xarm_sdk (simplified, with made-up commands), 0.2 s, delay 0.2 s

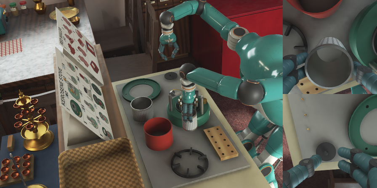R 437 -377 200, 0 -1 -100, 100 -7 1, 25, tips 0 -22 146, 12 20 147, -12 20 147. L 499 98 170, -1 0 -100, -49 -87 1, 62, tips 0 40 145, 12 -40 147, -12 -39 147. Base. Camera 929 1283 1245, -15 -79 -60, -96 26 -11
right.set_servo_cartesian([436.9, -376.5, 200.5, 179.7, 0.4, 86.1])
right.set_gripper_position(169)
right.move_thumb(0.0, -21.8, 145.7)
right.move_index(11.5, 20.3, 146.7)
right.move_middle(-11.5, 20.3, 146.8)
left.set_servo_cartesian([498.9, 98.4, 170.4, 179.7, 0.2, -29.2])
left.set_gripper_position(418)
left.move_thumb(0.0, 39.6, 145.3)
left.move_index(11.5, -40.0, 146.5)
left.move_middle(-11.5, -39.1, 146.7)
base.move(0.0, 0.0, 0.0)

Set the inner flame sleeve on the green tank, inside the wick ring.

right.set_servo_cartesian([436.9, -376.9, 200.2, 179.7, 0.3, 86.1])
right.set_gripper_position(170)
right.move_thumb(0.0, -21.9, 145.6)
right.move_index(11.5, 20.1, 146.7)
right.move_middle(-11.5, 20.1, 146.8)
left.set_servo_cartesian([469.7, 9.1, 210.5, 179.8, 0.4, -29.3])
left.set_gripper_position(319)
left.move_thumb(0.0, 26.5, 143.4)
left.move_index(11.5, -27.2, 145.3)
left.move_middle(-11.5, -28.4, 145.6)
base.move(0.0, 0.1, 0.0)
